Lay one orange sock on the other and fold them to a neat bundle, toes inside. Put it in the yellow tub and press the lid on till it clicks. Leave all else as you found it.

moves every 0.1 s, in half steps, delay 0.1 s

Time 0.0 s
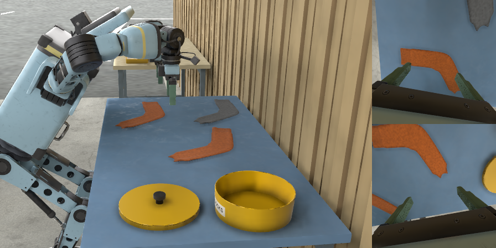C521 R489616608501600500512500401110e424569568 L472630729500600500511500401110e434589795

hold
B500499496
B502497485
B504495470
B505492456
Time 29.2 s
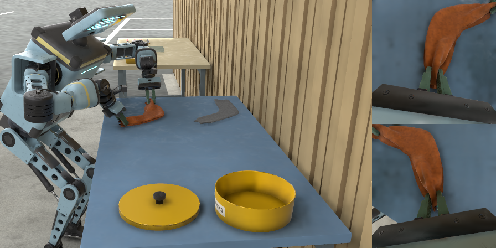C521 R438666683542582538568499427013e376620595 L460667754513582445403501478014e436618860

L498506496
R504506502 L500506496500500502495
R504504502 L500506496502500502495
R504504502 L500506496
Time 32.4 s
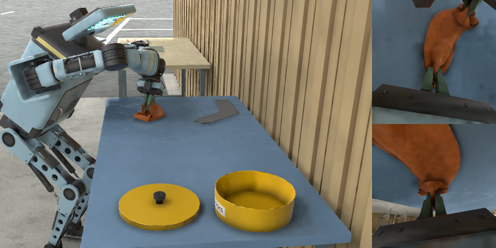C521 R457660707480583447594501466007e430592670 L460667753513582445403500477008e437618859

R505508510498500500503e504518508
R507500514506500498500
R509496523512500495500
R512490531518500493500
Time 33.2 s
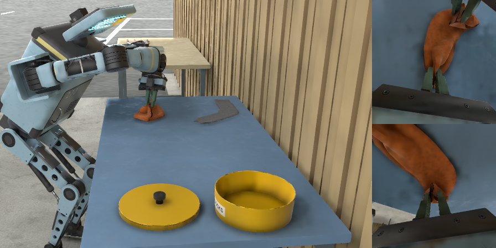C521 R461656718487592464594500467018e431594672 L460667753513582445403500477008e437618859

R500430500533500490500e482458435
R498450494521500491500e485474449
Re495496482
R502500502
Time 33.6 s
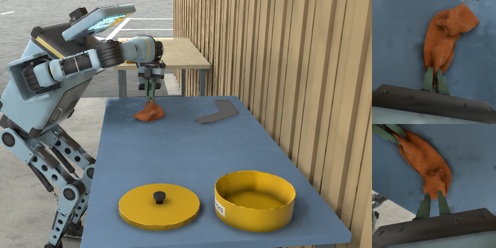C521 R461645718494598481594500467018e428587661 L460667753513583445403500477008e437618859

R502500500500502502500
hold
R498500494502500500506 L500504500
R488494465508500496500 L502488498514500503500
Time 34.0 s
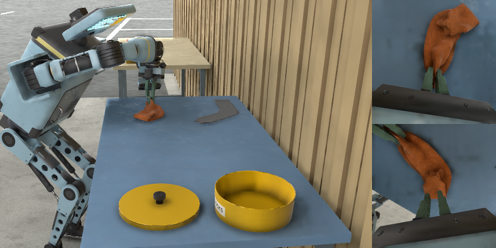C521 R461645718493598481594500466023e428588660 L460667753513582445403500477008e437618859

R476486432516500495508 L504472494528502508500
R471482412520500493500e455494377 L507462482534502508500
R469486412520500493507e447500381 L505464478534502508500
R469488416520500493500e439506386 L506468474534506506500
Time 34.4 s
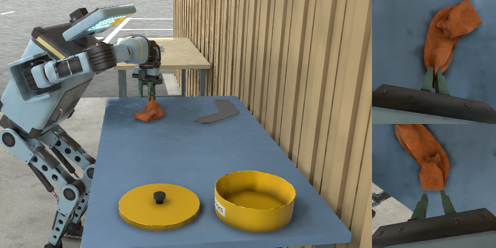C521 R456642703497600493594500466038e422587643 L461661751508592462402500478008e445614851

R469490416520500493507 L508470468534512506500
R469492414520500495500 L508474462534518506500
R469494412520500495507 L509478456534522504500
R469492414518500493500e409526412 L511484453534524502500
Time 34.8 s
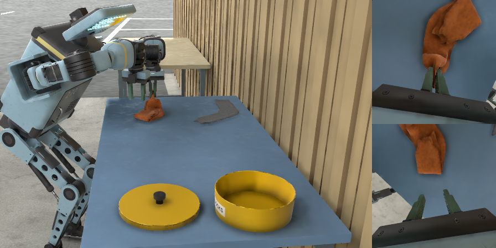C521 R449640682503599511594501467052e403592613 L463654742501599489400500491008e460604826

R469492416518500493506e405528422 L511486451534528500500
R471492420518500495500e410532436 L511490451534530498500
R474492428516500495500e415530449 L509496448534530498500
R481494447512500497500e436518466 L499500450532528496500e501480392
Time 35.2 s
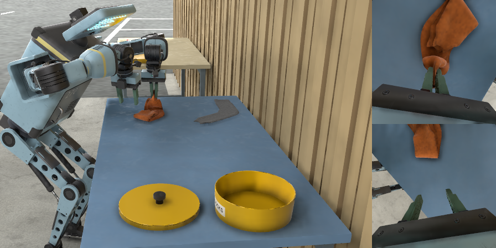C521 R443639667508597523594500467058e388597601 L465652733501599511400500510008e464600807

R490496465508500498500 L489504451532526494500e490466393
R495498484504500498500 L485508455533524492500e479454390
L485512457533520490500e469454390
L486514461531514490500e462462396
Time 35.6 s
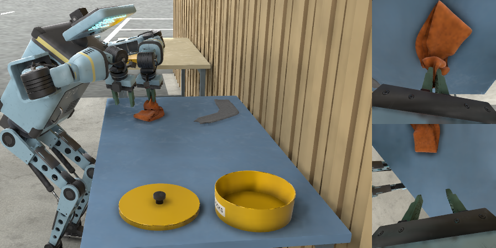C521 R441638660510596528594500467058e377600596 L462654722510593535404500528008e462593783

L488520465531510490500e460478403
L492524471525504491500e469504418
L493522476518502493505e478516441
L495516484
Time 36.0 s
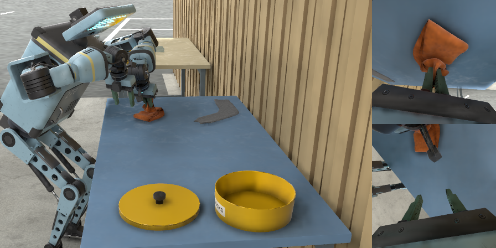C521 R441638660510596528594500467058e377600596 L460659715519582554406500534013e453590759

L495508488
L495500486494500502500
L491494477486500503503
L488488467480500507500
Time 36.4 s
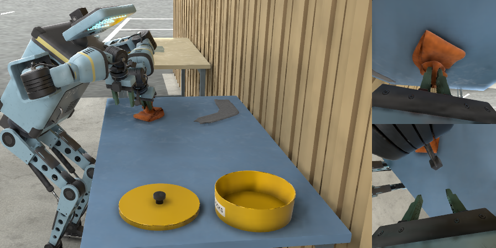C521 R441638660510596528594500467058e377600596 L459659712519583552406500534016e452591757

L486484463477500509500
L488478463473500510500
L490466469469500510500e508480531
L495442486467500512500
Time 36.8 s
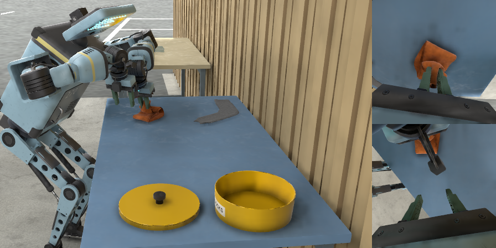C521 R441638660510596528594500467058e377600596 L456655704513592536406500534016e453590759

L500428500469500512503
L502450506480500507500
hold
L500500498500500500497
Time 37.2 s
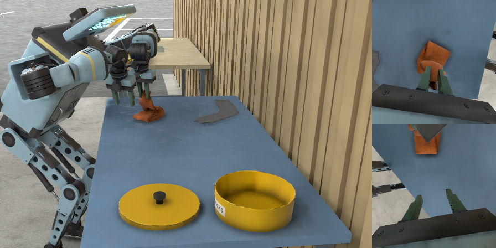C521 R441638660510596528594500467058e377600596 L456644704507598518406500534019e456584770

hold
hold
hold
hold
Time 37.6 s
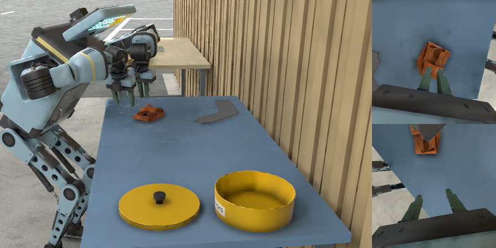C521 R441638660510596528594500467058e377600596 L456644703507598519406500534016e456584770

hold
L500500500500500500503
hold
hold
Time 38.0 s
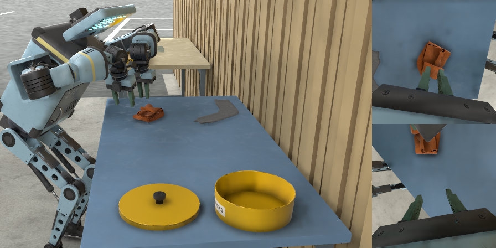C521 R441638660510596528594500467058e377600596 L456644703507598519406500534019e456584770

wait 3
L510506531498500502500
L520512559496500502500e518498565
L526516572496500502500
L524514570496500502500
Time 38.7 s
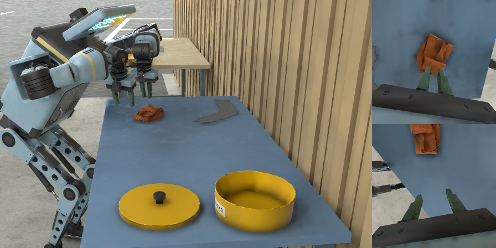C521 R441638660510596528594500467058e377600596 L459645711506598517406500534019e458584777

L522516567
L522518567498500502500
L518528563e506512566
L511538555498500500500
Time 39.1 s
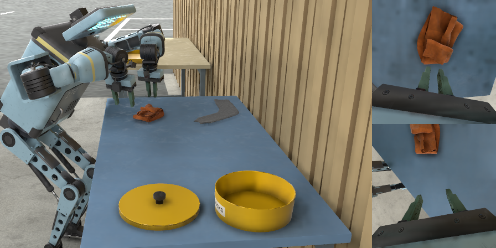C521 R441638660510596528594500467058e377600596 L464649726505599514406500534019e461587794

R500500500 L504550532
L500556508
L495542478
L489522451
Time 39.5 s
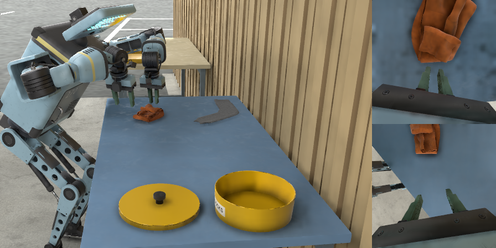C521 R441638660509596528594500467058e377600596 L464661730505599514406500534019e463593799

L484506433e500502434
L480498429e494494428
L478494429498500502500e492496431
L476492428496500502500
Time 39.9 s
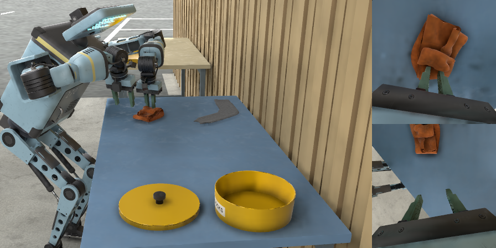C521 R441638660509596528594500467058e377600596 L461661717505599514406500534019e463593788

L476490428
L476486434494500502500
L481468449488500503500
L488452465484500505500
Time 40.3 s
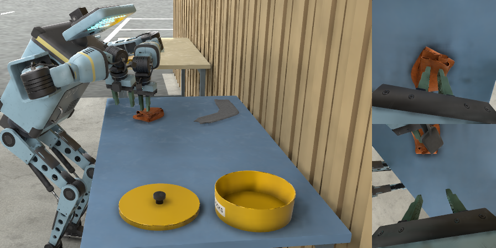C521 R441638660510596528594500467058e377600596 L455658703503599510406500534019e460594775

L493452480486500505500e497482510
L497462490488500503500e499484514
L498478496e499490510
L500492498498500502500e500498502
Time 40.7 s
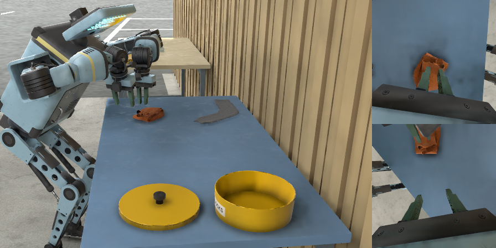C521 R441638660510596528594500467058e377600596 L454649699501600500406500534019e460591775

L500500500
hold
hold
hold
R500494500e506510500 L500496500e504512500
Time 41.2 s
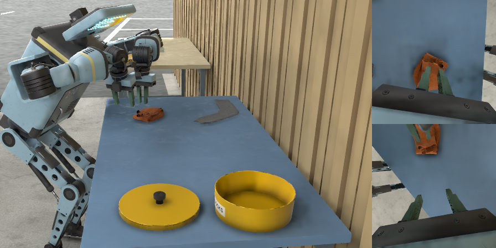C521 R441638660510596528594500467058e377600596 L454649699500600500406500534019e460590776

R500480500e514526501 L500482500e510534499
R500466500 L500464500500500498500e510540497
R500456500 L500456500e504528494
R500470502 L500472500e500512494
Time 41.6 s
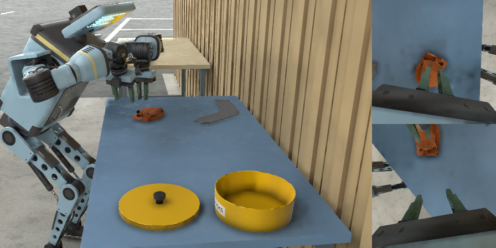C521 R441632660510596528594500467058e379602597 L454643699501600500406501534019e461596776

R500490502 L500490500e500504498
hold
hold
hold
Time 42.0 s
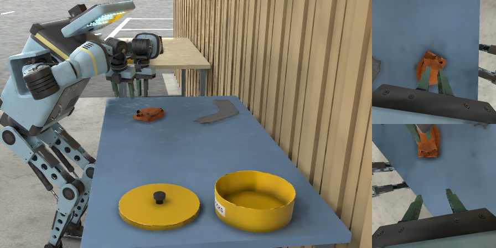C521 R441630661509596528594500467058e380600597 L454640699501600500406501534019e461597775

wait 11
B500498502
B500495505
B500492508
B500489510
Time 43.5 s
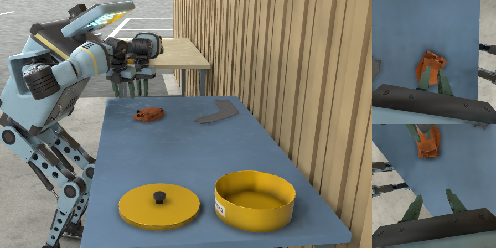C521 R441630660509596528595500468058e381600596 L454640698501600500406501533019e460597775

B501487513
B501484516
B501482519
B501479521
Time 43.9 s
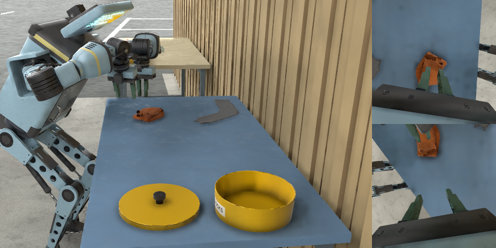C521 R444630658508596528596500472058e387600591 L455640697501600500404501529019e457597773

B501477523
B501475526
B501473528
B502470530
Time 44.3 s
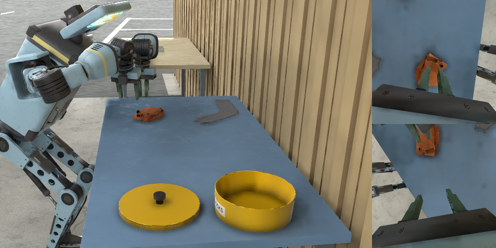C521 R447630656506596529598500478058e393600586 L455640695501600500403501523019e454597772

B502468531
B502467533
B502466535
B502464536
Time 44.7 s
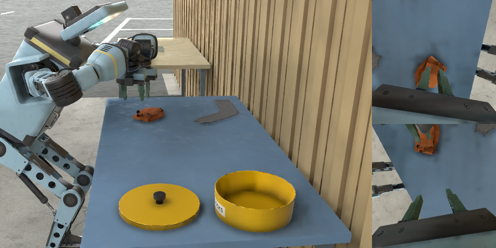C521 R452630652503596529599500487058e405600578 L457640692501600500401501514019e448597769

B502463537
B502462538
B502462539
B502461539
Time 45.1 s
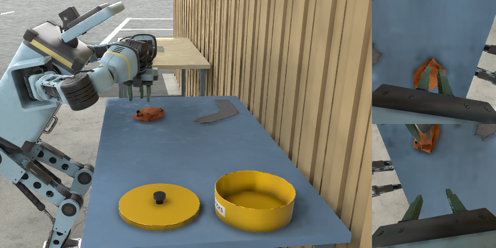C521 R459630649500596529600500500058e424600568 L459640689501600500400501501019e439597763

B503460540
B503460540
B502461540
B502461540
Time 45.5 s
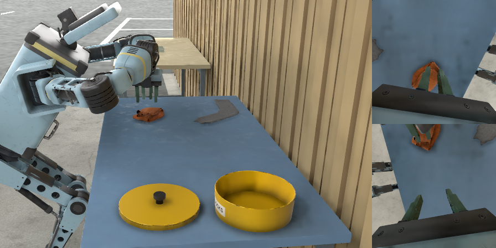C521 R465630646497596529599500511058e437600563 L461640686501600500400501490019e435597758

B502461539
B503461538
B503462538
B502464537
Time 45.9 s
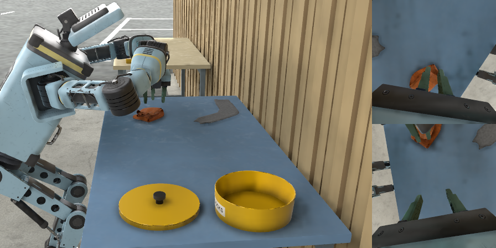C521 R474630644493596528597500524058e459600557 L464640683501600500403501477019e428597750

B502465536
B502466534
B502468533
B501469531
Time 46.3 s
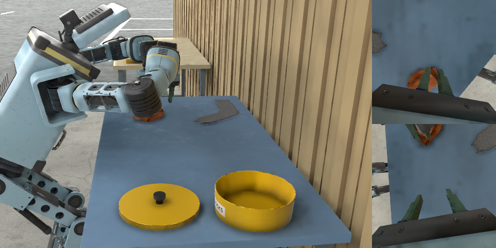C521 R480630643490596527594500534058e475600556 L466640681501600500406501467019e423597744

B501471529
B501473526
B501476524
B501478523
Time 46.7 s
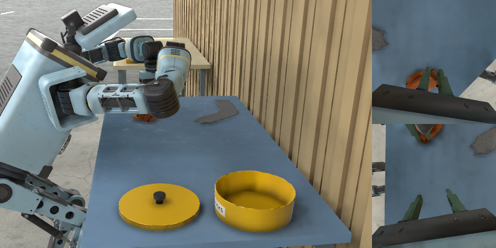C521 R486630643487596527591500542058e488600555 L469640679501600500409501459019e420597739

B501480520
B501483517
B501486515
B501488512
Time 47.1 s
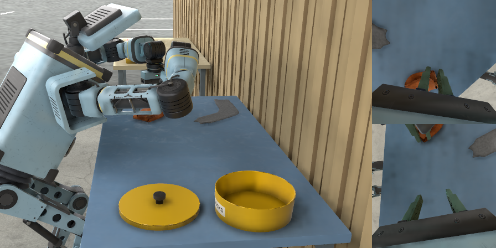C521 R489630643486596526588500547058e494600555 L470640679501600500411501454019e419597736

B500490509
B500493507
hold
hold
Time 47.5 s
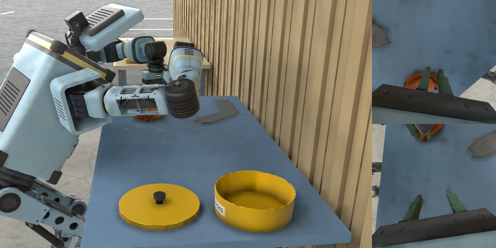C521 R491630643485596525587500549058e499600556 L471640678500600501413501451019e418597734

hold
hold
hold
R488506525496510500503 L478496535500500500506
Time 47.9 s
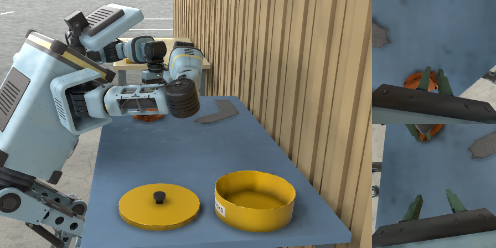C521 R491630644485596525587500550058e499600556 L471640679501600500413501451019e418597734

R479510551494518500505 L454492569500500500510
R472512564492522500500 L443490587
R474512563492522500500 L445490585500500500505e434500568
R474512563492522498500 L445490581500500502500e430496564
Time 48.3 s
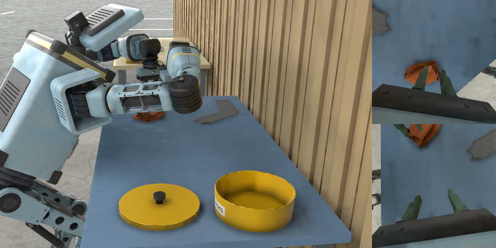C521 R487631653488597523592502540063e502598565 L463639691501600500413501451029e410598745

R472514564492524498505 L445490579500500502504
R468516572490526499500e501478586 L447490579
R465516578490528499503 L449490577500500500504
R465518582490530497500 L449490577
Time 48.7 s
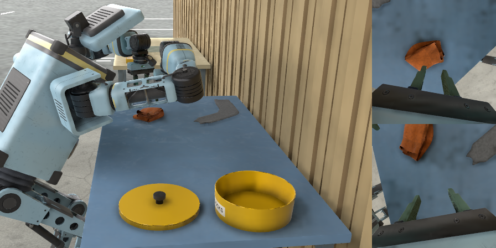C521 R481634667492598518597503522068e503595583 L452637708501600500413501451038e394598758

R463522584490532499503 L449492575500500502504e418484535
R463522584490532499500 L449492575e418480529
R463522584488530497503 L449490575500500500505e424494523
R463520586488530497500 L449492575e425506521
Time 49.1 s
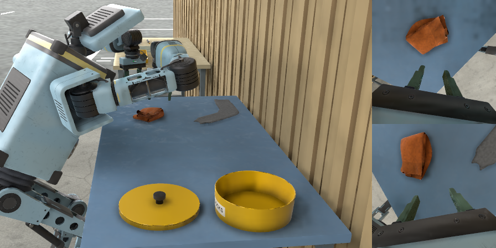C521 R473639685497599511600504498074e499592606 L441635725500600500413500451046e377596766

R461520586490532499500 L449492575500500500504
R465526578492530500500 L451490575
R470532566492524498500 L451490575500500502504
R479536547494516498500e463512556 L451490573
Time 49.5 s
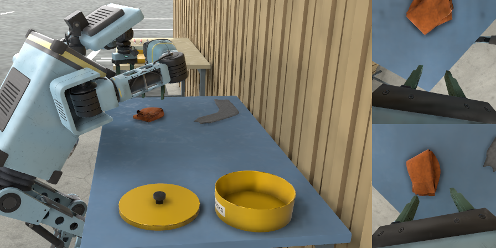C521 R465644703499600503597502475077e489592628 L430633741501600500413501451055e360598770

R486538527498510500503e480512529 L456492565
R495532512 L467494548
R500524502 L480496531
R500512500500500500500 L489498515
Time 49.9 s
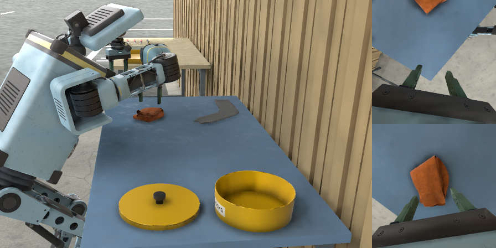C521 R462652711500600500594500467080e484596636 L420631756500600500413500451059e347600770

R500502500
R500500500 L500500500
hold
hold
hold
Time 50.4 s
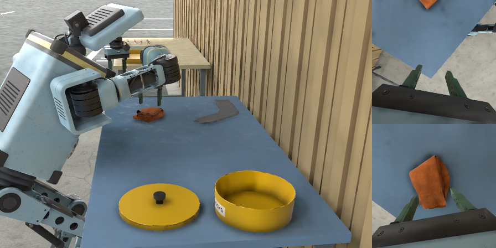C521 R462653711500600500594500467080e484596636 L419631757500600500413500451059e347600770

R500502500
R498516502
R496530504
R494538504
R494538504
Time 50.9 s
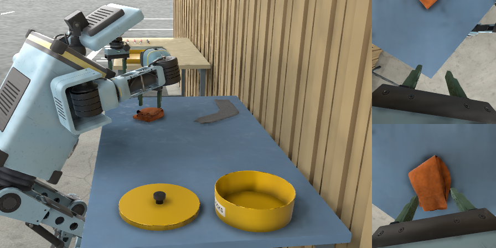C521 R461656711500600500594500467080e484598637 L419631757500600500413500451059e347600770

R494538504
R494536504
R496524502
R498514500
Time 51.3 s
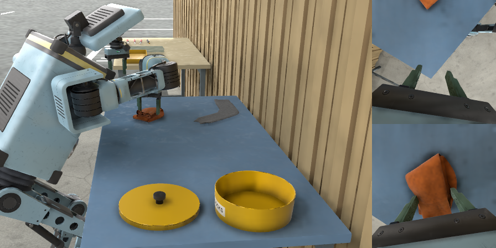C521 R460665712500600500594500467080e483603638 L419631757500600500413500451059e347600770

R500508500
R500506500
R500506500
R500506500500500500488
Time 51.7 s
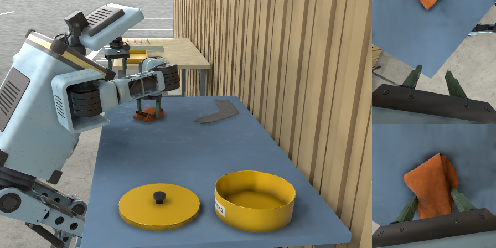C521 R460667712500600500594500467080e484604639 L419631757500600500413500451059e347600770

R500506502
R500506502500500500477
R502504502
R502504502500500500490
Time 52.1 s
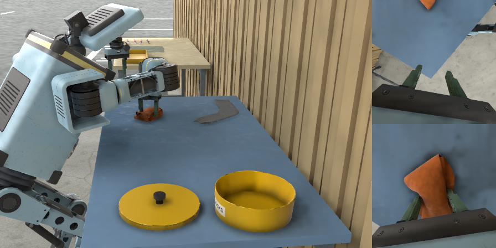C521 R460667712500600500594500467057e483604639 L419631757500600500413500451059e347600770

R502506504
R502506504500500500490
R502506504500500500490
R502506502500500500490
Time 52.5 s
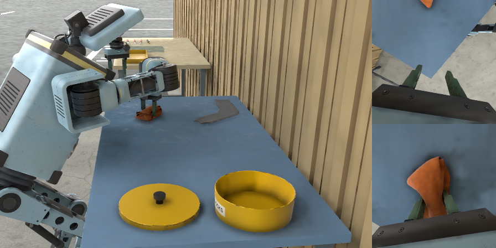C521 R460667713500600500594500467038e483604639 L419631757500600500413500451059e347600770

R502506502500500500490
R502508504500500500490
R502508504500500500490
R502506502500500500490
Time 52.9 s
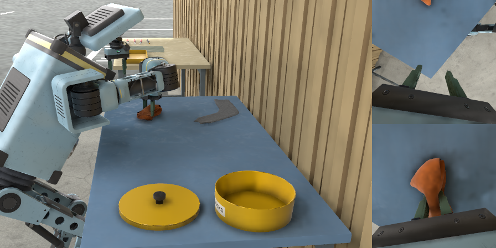C521 R460667714500600500594500467020e482605640 L419631757500600500413500451059e347600770

R502506502500500500490
R502506504500500500492
R502506504500500500492
R502508502500500500492
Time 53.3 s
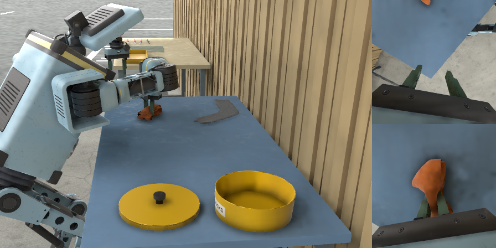C521 R460667714500600500594500467015e482605640 L419631757500600500413500451059e347600770

R502508502
hold
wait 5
R502484500
R502460502
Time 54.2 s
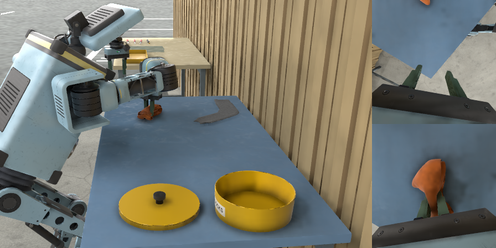C521 R461667714500600500594500467015e482605640 L419631757500600500413500451059e347600770

R502436502
R500424500
R504418492e498454492 Le498500500
R507420484e503452484
